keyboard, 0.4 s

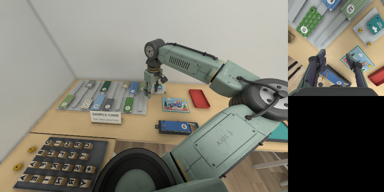R 49 404 414, 1 100 -2, 75 1 66, 60. Base. Head -11 47. Camera 1335, 0 73 69, 100 0 0

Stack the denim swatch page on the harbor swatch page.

> a66 f23 w84 e22
